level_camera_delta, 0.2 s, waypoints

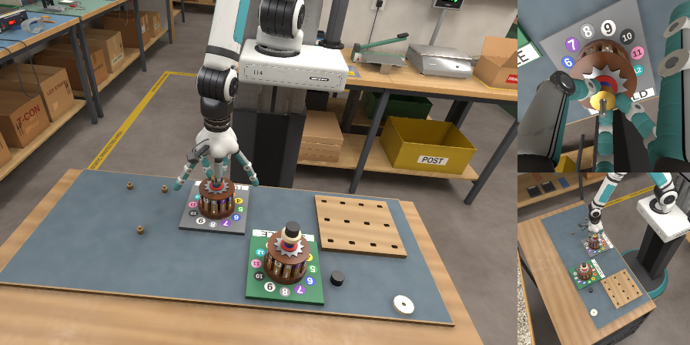R -64 513 642, 0 100 0, -18 0 98, 23, tips 0 -19 146, 99 -32 141, 14 13 146, -9 18 146, -95 -30 142. Base. Camera 639, 5 60 80, 100 -8 0

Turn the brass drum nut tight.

R501500500500513500484t500522486i501499499m484487488r507479488l505501502 B500500500
